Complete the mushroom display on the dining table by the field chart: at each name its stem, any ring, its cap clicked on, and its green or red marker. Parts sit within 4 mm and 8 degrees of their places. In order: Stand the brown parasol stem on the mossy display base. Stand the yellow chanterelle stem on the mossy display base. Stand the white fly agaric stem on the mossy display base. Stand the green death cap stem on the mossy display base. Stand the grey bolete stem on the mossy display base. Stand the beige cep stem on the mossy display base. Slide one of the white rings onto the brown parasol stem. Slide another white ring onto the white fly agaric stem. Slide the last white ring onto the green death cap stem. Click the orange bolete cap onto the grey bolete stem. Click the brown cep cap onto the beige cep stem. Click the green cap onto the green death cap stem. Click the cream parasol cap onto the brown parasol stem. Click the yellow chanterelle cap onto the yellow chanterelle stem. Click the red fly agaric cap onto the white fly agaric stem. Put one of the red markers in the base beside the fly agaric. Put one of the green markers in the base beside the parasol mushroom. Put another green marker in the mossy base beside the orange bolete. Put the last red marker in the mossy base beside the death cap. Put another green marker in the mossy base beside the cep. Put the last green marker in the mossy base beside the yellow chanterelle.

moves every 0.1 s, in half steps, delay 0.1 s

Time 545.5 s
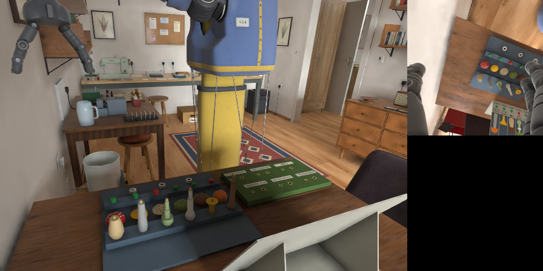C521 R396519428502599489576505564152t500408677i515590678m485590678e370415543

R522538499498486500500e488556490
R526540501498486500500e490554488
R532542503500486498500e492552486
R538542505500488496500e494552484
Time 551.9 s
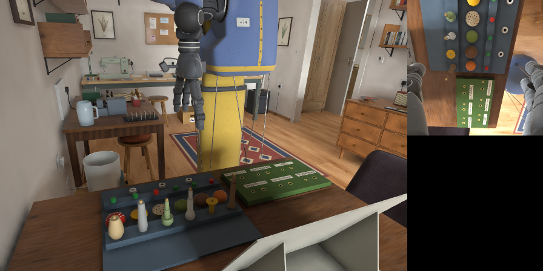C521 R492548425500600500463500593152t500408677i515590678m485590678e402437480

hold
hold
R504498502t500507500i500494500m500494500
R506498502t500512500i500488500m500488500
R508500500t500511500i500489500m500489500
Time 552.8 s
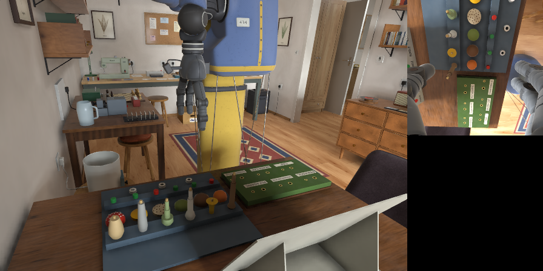C521 R496549424500600501463500593122t500426677i515569678m485570678e406437477

R524506495t500507500i500487500m500487500
R526510493498498500500t500508500i500488500m500488500
R528512493t500508500i500488500m500488500
R532512491t500508500i500488500m500488500
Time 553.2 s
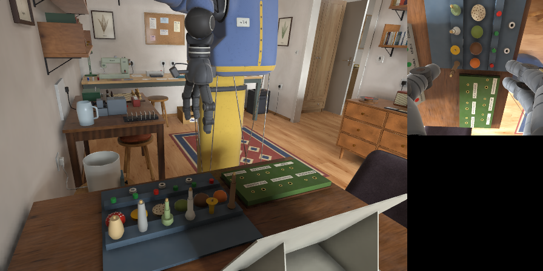C521 R501552422500600500462500592098t500434677i515555678m485555678e410437473

R534514491t500509500i500488500m500488500e533496475
R534516491t500509500i500488500m500488500e529498477
R534516491t500510500i500488500m500488500
R532518491t500509500i500489500m500489500
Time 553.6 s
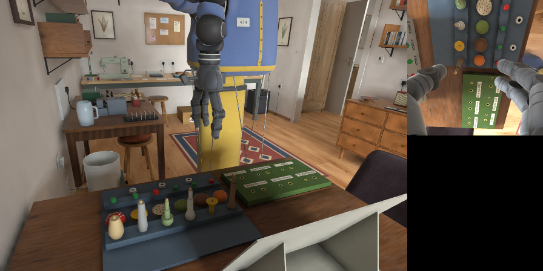C521 R508556419500600500462500592073t500445677i515541678m485541678e417436468

R532518491t500511500i500495500m500495500
R530518491t500512500i500496500m500496500
R530522491t500512500
R530522491t500501500
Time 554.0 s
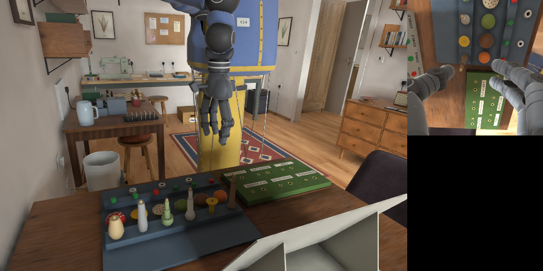C521 R514561416500600500462500592053t500459677i515534678m485534678e424438463

R530522491t500507498i500493498m500492498
R528524493t500502500i500499500m500499500
R526528493t500510498i500495499m500495499
R524528495t500501501i500503501m500504501
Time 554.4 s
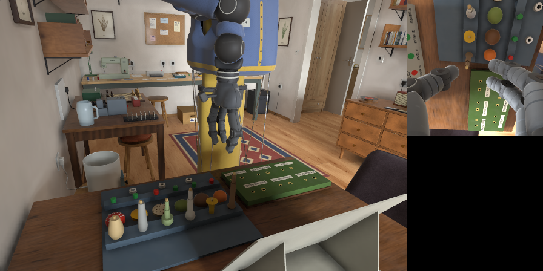C521 R520567414500600500462500592044t500464676i515531677m485530677e430441459

R520530495t500501501e530514483
R518530495
R518530497
R514528498i500501500
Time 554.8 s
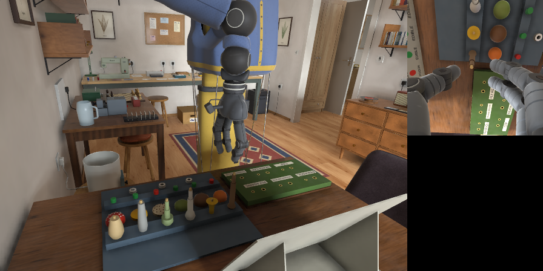C521 R524575412500600500462500592046t500465677i515533678m485533678e435443455

R512524498498500500500
R508522500
R506520502
R504516502
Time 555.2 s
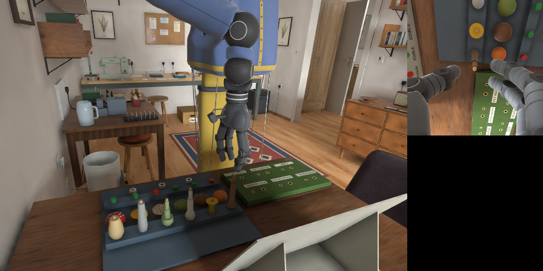C521 R526580412500600500462500592046t500465677i515533678m485534678e438446454

R502512502
R502510502
R502508502
R502506502
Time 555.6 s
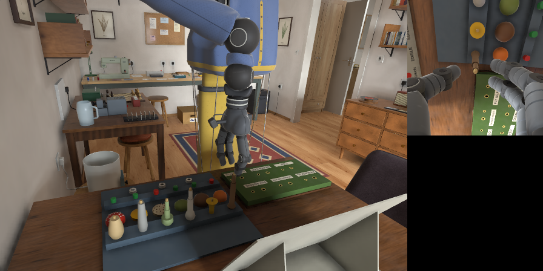C521 R526584411500600500462500592046t500465677i515533678m485534678e439448453

R502504504
R502502504
R502500502
hold
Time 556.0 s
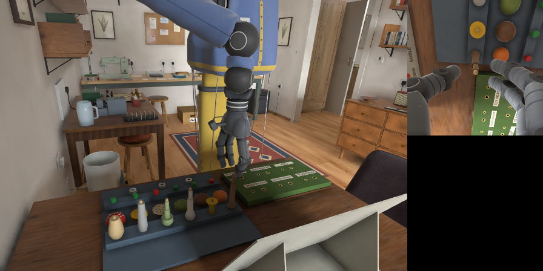C521 R527585411500600500462500592046t500465677i515533678m485534678e439449453

R500498504
hold
hold
R508492502t500505500i500496500m500496500
R512492504t500506500i500495500m500495500
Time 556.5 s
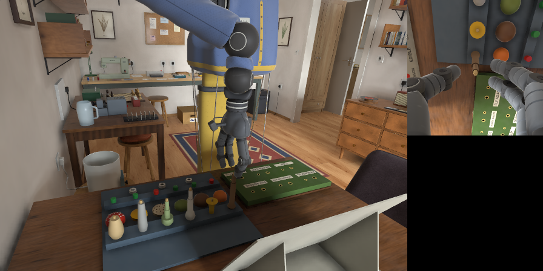C521 R527585412500600500462500592046t500465677i515533678m485534678e439449453

R512510504t500506500i500495500m500495500e520502491
R506536504t500505500i500495500m500495500e520520491
R502562502i500495500m500495500e518538491
R500576502500500500500t500505498i500497499m500497499e520544489
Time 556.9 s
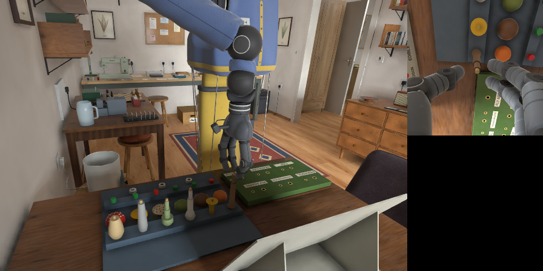C521 R529590412500600500462500592032t500473677i515527678m485527678e443452451

R498570502t500501500i500498500m500498500
R500556504
R502534504
R502520504
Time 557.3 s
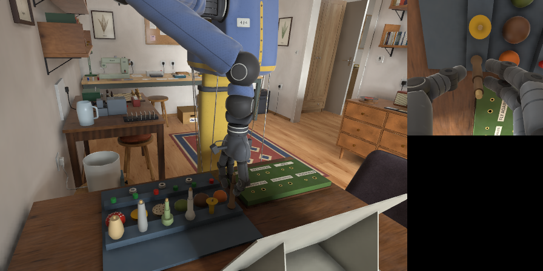C521 R528605412500600500462500592028t500474677i515525678m485525678e446459450

R500506502
hold
hold
hold
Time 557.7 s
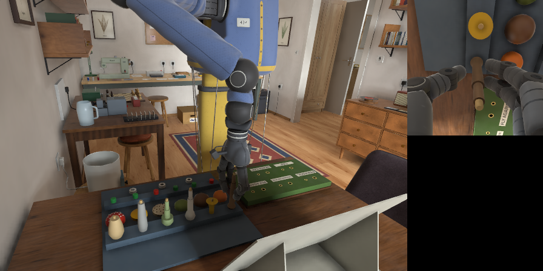C521 R528607412500600500462500592028t500474677i515524678m485525678e446460450

R502496504t500505500i500495500m500495500
R504496504
R504496502t500506500i500495500m500495500
Rt500505500i500495500m500495500
Rt500505500i500495500m500495500
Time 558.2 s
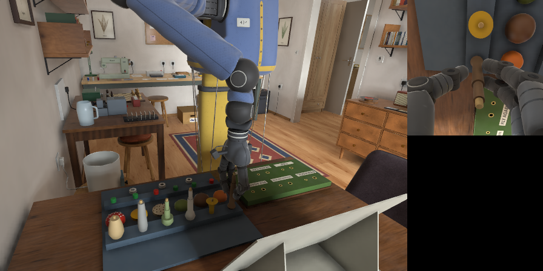C521 R529606412500600500462500592018t500480677i515519678m485520678e446460450

Rt500505500i500495500m500495500
Rt500505500i500495500m500495500
Rt500505500i500495500m500495500
Rt500501500i500498500m500499500
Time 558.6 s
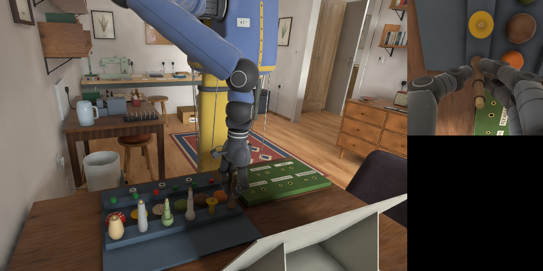C521 R529606412500600500462500592007t500485677i515514678m485515678e446460450

Rt500503498i500498499m500498499
Rt500505497i500497498m500497498
hold
Ri500496499m500496499
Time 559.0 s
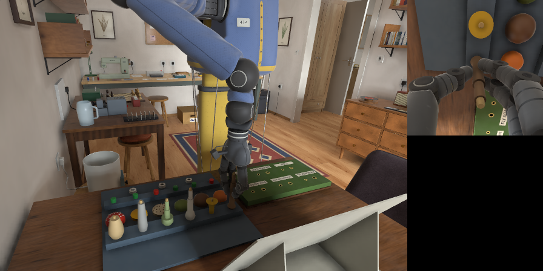C521 R529606412500600500462500592005t500486676i515513678m485514678e446460450

R502494504t500505499
R502484504
R502472502
R502460502
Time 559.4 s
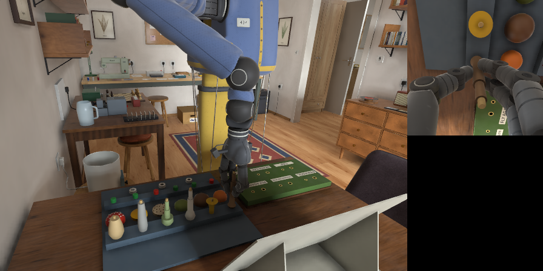C521 R529604412500600500462500592005t500486677i515513678m485514678e446458450

R504452504
R522448515
R543450527e520476491
R567460542
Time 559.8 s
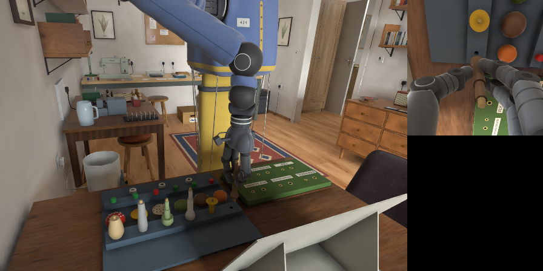C521 R533594414500600499462501592005t500486677i515513678m485514678e446453450

R586470552
R592482557
R596486557e569500476
R594492559
